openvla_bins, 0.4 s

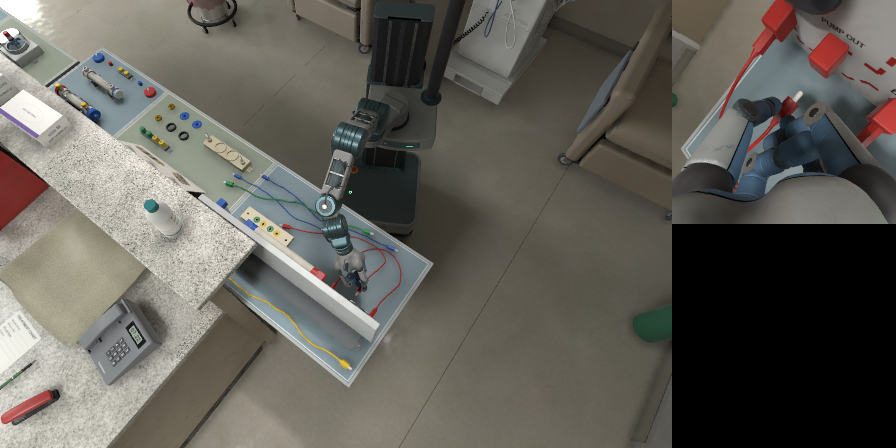R 85 217 1401, 34 80 49, -61 -21 76, 4, tips 0 -17 163, -17 0 125, 0 6 153, 23 0 95. Base. Camera 2247, -3 -41 -91

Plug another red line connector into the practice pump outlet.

126 131 128 128 128 128 0 128 128 128 128 128 128 128 128 128 128 128 128 128 128 128
